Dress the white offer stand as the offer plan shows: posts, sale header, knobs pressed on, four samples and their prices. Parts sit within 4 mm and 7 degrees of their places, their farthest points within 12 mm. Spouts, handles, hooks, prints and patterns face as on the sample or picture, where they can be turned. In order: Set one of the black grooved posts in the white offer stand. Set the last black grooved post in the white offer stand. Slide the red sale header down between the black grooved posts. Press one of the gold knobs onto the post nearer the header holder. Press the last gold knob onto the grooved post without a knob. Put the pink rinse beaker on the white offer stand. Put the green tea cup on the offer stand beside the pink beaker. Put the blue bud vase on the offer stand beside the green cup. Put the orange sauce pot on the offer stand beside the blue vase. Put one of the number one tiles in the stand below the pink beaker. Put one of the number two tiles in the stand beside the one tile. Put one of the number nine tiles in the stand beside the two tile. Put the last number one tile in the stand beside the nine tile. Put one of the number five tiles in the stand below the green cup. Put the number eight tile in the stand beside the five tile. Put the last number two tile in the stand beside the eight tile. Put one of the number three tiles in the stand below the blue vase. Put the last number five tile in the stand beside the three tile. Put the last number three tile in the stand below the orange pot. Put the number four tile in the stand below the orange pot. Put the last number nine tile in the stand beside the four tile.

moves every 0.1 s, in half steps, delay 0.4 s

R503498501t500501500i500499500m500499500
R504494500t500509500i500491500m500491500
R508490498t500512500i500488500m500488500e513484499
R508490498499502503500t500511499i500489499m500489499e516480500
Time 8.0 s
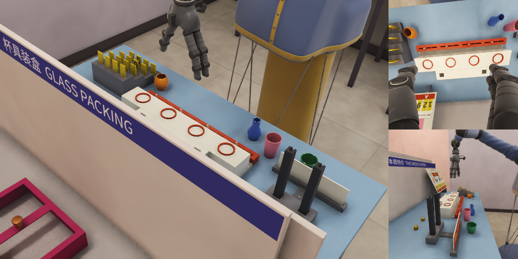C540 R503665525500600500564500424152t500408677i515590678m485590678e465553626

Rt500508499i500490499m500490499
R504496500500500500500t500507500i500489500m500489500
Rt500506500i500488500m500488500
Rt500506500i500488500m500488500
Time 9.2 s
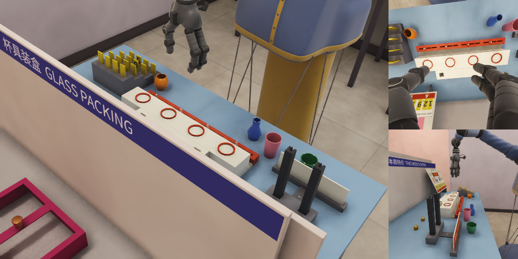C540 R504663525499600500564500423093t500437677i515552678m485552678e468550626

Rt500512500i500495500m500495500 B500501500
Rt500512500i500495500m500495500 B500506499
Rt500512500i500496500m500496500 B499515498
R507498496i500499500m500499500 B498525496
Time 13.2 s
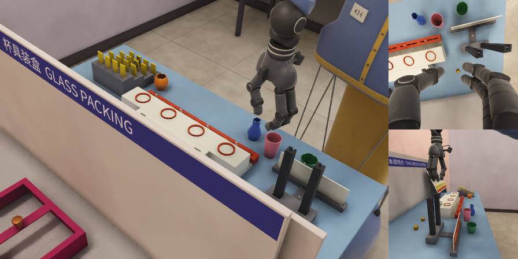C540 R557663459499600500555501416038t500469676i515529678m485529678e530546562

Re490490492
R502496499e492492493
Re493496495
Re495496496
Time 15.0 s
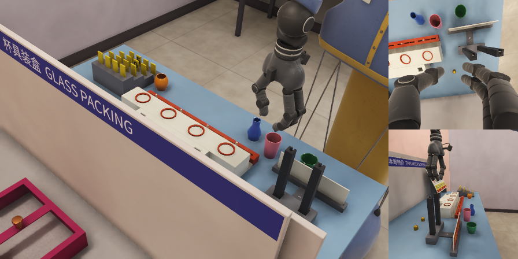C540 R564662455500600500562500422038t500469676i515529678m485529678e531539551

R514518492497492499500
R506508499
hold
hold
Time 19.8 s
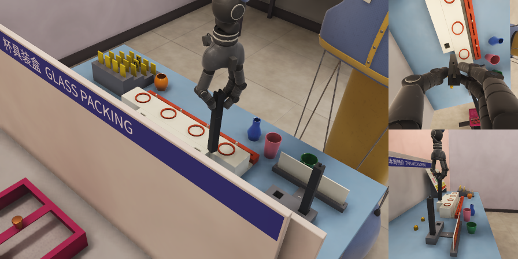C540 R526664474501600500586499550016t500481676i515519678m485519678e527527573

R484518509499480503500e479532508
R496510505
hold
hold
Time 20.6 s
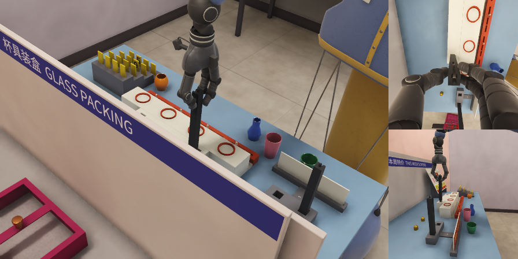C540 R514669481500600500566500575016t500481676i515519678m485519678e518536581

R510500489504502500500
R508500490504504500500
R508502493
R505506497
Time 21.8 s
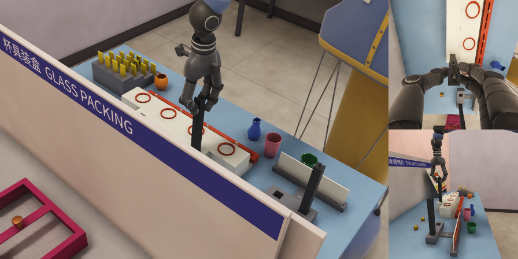C540 R516673478501600503568497573016t500481676i515519678m485519678e518539577

R503510501
R503520501
R503530501
R503532498
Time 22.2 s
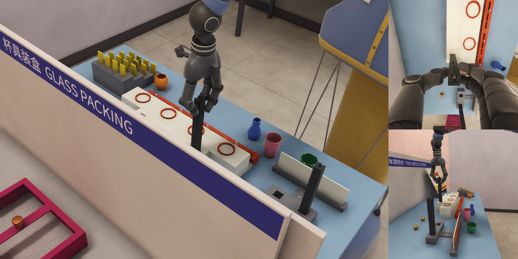C540 R516673478501600503568497573016t500481676i515519678m485519678e518539576

R504532500
R503526501
R503514501
hold
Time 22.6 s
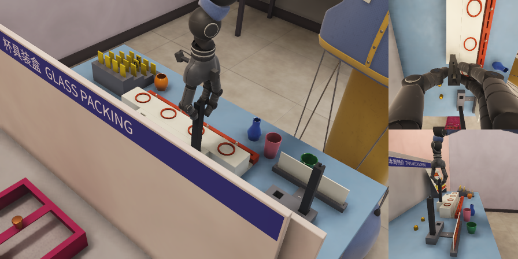C540 R516678478501600503568497573016t500481676i515519678m485519678e517541576

hold
Rt500509497i500492497m500492497
R502498499t500503499i500497499m500497499
R503496501t500499500i500501500m500501500
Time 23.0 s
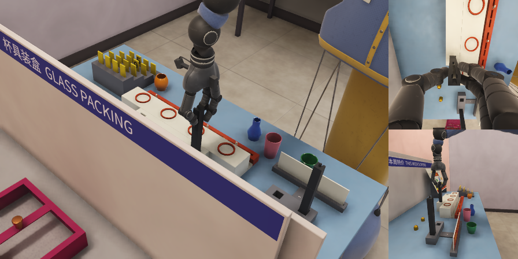C540 R516682478501600503568497573015t500481676i515519678m485519678e516545575

R504496500t500498500i500502500m500502500
Rt500497500i500503500m500503500
R503492498t500500499i500500499m500501500
R502482499t500496500i500504500m500505500e503492498
R503470501t500493500i500506500m500507500e507484500
R504450500e510476506
R504436500e514470508
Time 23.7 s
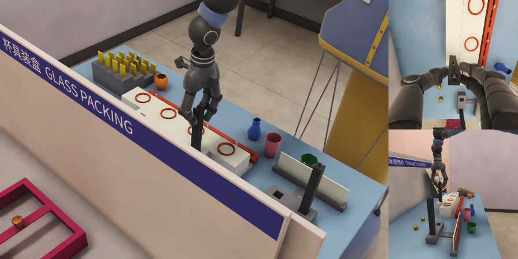C540 R516682478501600503568497573021t500478676i515522678m485521678e516544575

R507440496t500497500i500503500m500502500
R514456492
R533474481m500501500
R554484469
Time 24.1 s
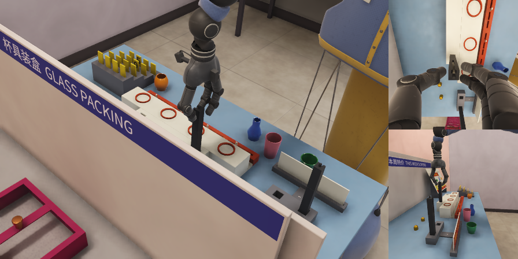C540 R516676478501600503568497573032t500472676i515527678m485527678e517540576

R574490459
R586492452500498500500e523498447
R591496449e526500441
R593498448e526506441
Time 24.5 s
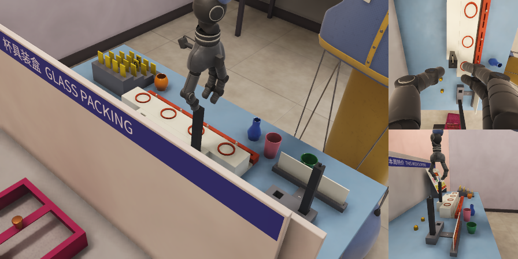C540 R519666476501600502568498573037t500469676i515529678m485529678e520535576

R591502449e526510441
R591502449498498501500
R591502449
R591504449
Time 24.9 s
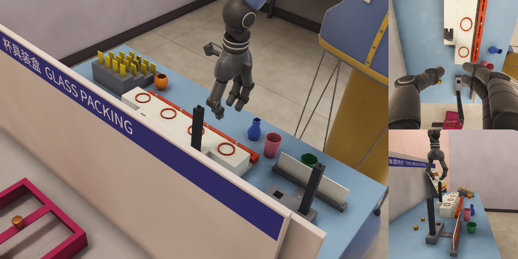C540 R536664466501600503567498574037t500469676i515529678m485529678e525534565

R591506449
R593506448e539514436
R591508449e543512435
R589510450498498501500e543516438
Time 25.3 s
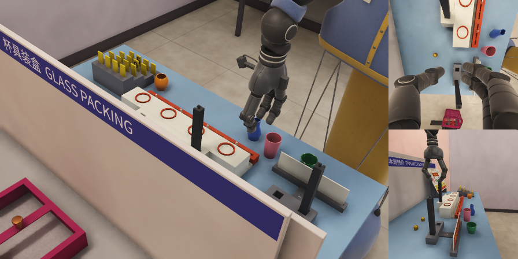C540 R555665455500600502567499575037t500469676i515529678m485529678e532535552

R582514454e538520443
R572514460e534522448
R551514472e523520464
R529514486e510518478
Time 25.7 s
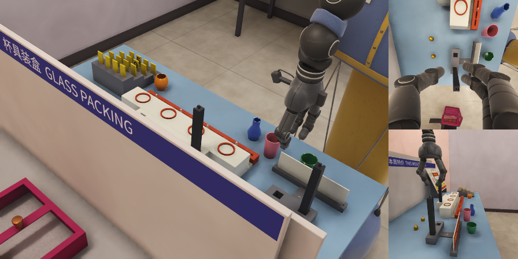C540 R575667443500600502567498575037t500469676i515529678m485529678e541537538

R513508495e501512490
Re497504499
hold
hold
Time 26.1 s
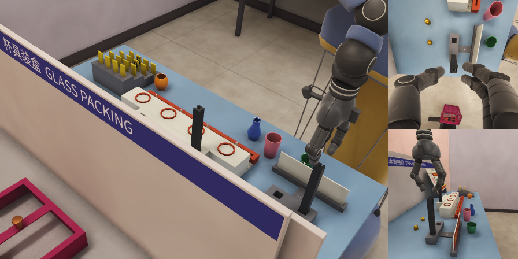C540 R589671435499600502566499575037t500469676i515529678m485529678e549540527

hold
hold
hold
R500498500
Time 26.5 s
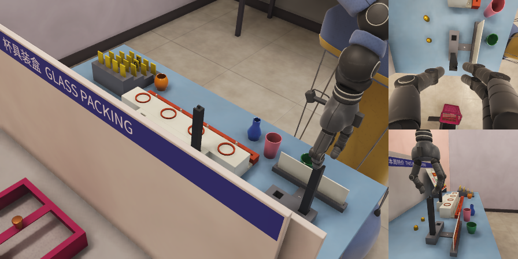C540 R591672434500600502566499575037t500469676i515529678m485529678e550541525

hold
R501498502
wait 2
R503506501
R503516501
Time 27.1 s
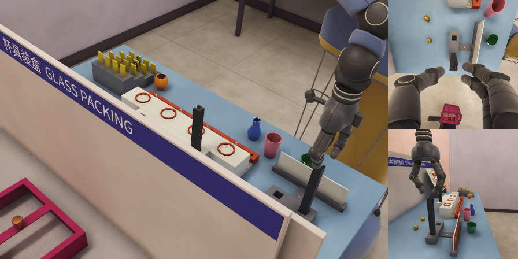C540 R590672434500600502566499575037t500469676i515529678m485529678e550541525

R503534501
R503548501499498498500
R505554501
R503550501t500503500i500496500m500496500
R503538501t500502500i500499500m500498500
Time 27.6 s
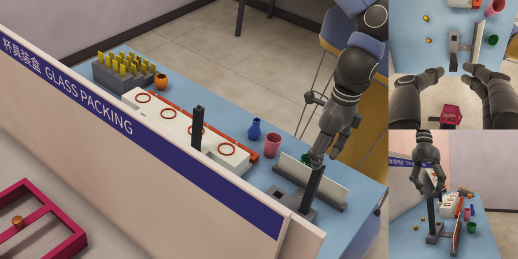C540 R590674434499600502566499575037t500469676i515529678m485529678e549542525

R503522501t500505499i500496499m500495499e502514492
R504510502t500504500i500496500m500495500
hold
R503500501t500503501i500496501m500496501
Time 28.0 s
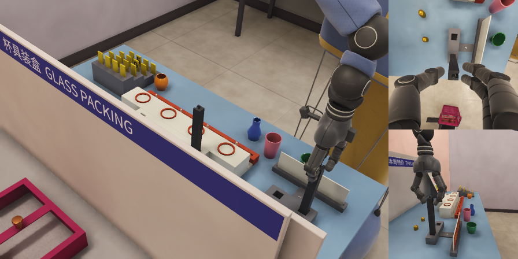C540 R591685434500600501565499576036t500470676i515529678m485529678e547550522

Rt500504500i500496500m500495500
Rt500504500i500495500m500495500
Rt500505500i500495500m500494500
R503496501t500499500i500495500m500499500
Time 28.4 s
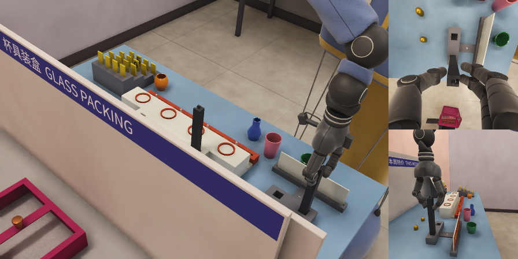C540 R591688434500600501565499576027t500475676i515525678m485523678e547552521

R503492501t500501500i500499500m500498500
R502482499t500506498i500497499m500495498
R502470499t500512496i500494498m500491497
R501454502500502500500t500515494i500491496m500489495
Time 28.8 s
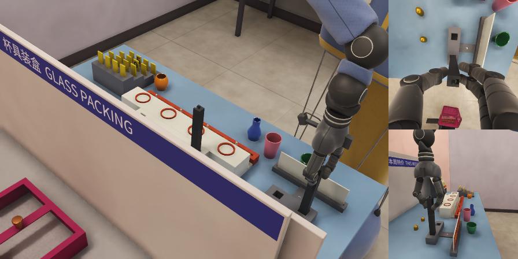C540 R591689434500600501565499576019t500478677i515520678m485519679e547552521

R501442506i500491496m500488495
R495442519501508502500i500490496m500487495
R485450534501516502500t500513495i500491497
R464460549500524500500i500495499e460480554
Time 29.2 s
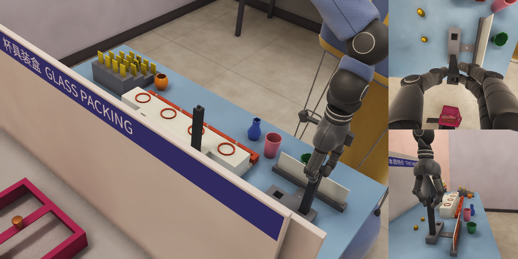C540 R591686434500600501565499576017t500479677i515518678m485518679e547550522

R440466563500528500500i500499500m500486495e447484568
R424470568500532500500e440490576
R421476567502532499500e441494578
R417482565502532499500e446498578
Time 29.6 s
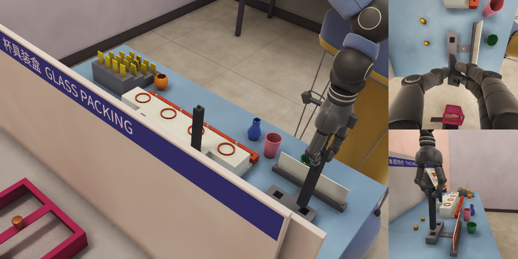C540 R589674438500600501570499571011t500481675i515512676m485518678e546543528

R418484562502532499500e450500578
R415486561501532502500e454504576
R414488559501532502500e457506574
R414492559503532501500e459508573
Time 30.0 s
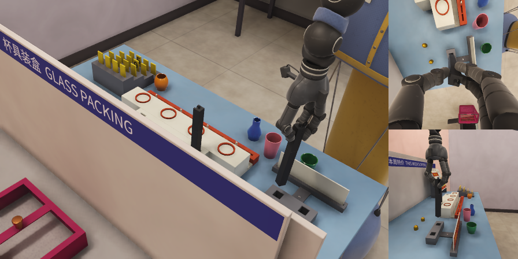C540 R574668452500600501585499553011t500482675i515513676m485518678e533540545

R414492559503532501500e463508572
R413494558501534502500e466508573
R413494558500532500500e470510571
R412494556500532500500e471512570
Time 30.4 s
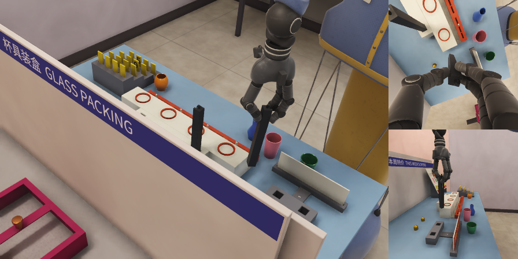C540 R555666466501600500595499531011t500482675i515513676m485518678e523540563

R412496556501532502500e475514568
R412496556501532502500e477516564
R412496556501532502500e479516563
R412498556501532502500e481516559
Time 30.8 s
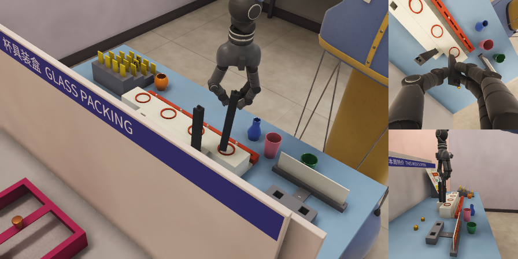C540 R535665479501600501600499507011t500482675i515513676m485518678e515541580

R412500556501532502500e484516556
R411500554501534502500t500511496i500499500m500485494e485518553
R411500554501534502500e485520550
R411502554501532502500e488520547
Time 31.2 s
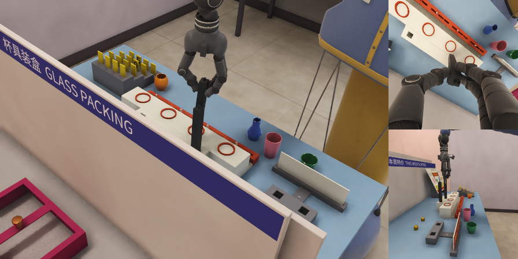C540 R515665492501600500598499482011t500482675i515513676m485518678e511544596

R411504554501532502500e487522542
R416506551501530502500e489522537
R427508545501526502500e491520528
R449510532501520502500
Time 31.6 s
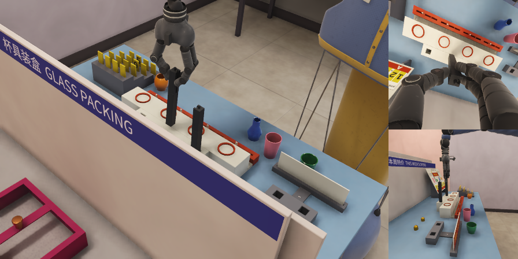C540 R495666504501600500591499458011t500482675i515513676m485518678e507547608

R473508518501512502500
R492502507
R501496502
R503494501499500503500
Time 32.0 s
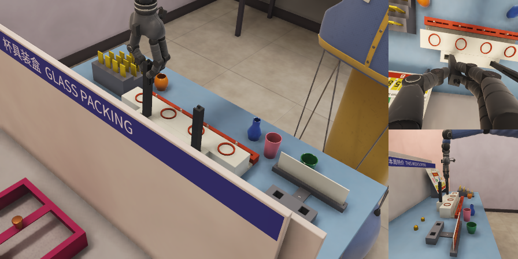C540 R476668516502600500579499439011t500482675i515513676m485518678e505551617

hold
hold
hold
hold
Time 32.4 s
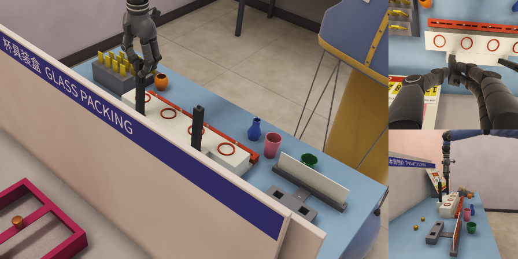C540 R472669519501600501576499435011t500482675i515513676m485518678e505553619

R505496497i500499500m500484493
R507496496
hold
hold
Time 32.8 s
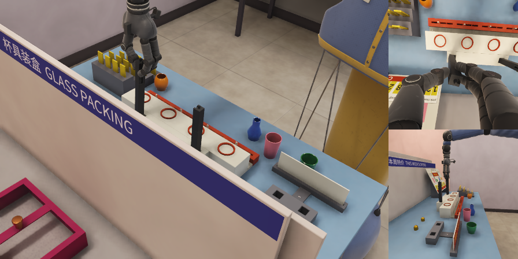C540 R472669519500600500576500435011t500482675i515513676m485518678e505553619

hold
hold
hold
hold
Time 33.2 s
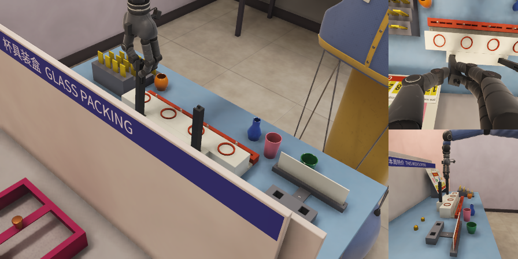C540 R473669518500600500576500435011t500482676i515513677m485518678e505553619

R501492502498488497500
R500490504499476494500
R500490504498472492500
R501492502498472492500
R501494502498482497500
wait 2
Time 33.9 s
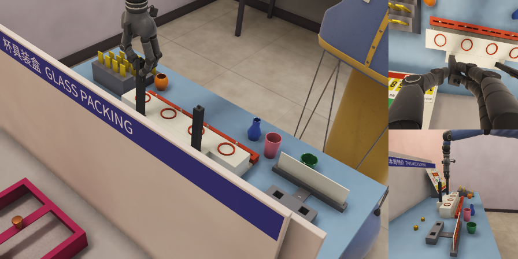C540 R472669519504600500583497444011t500482676i515513677m485518678e505552619

Ri500501500
hold
hold
R503496501
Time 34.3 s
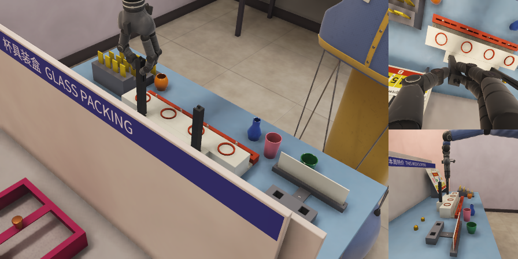C540 R472668519507600499588494453011t500482676i515513677m485518678e505552620

hold
hold
hold
R502498499
R500500496500498500500
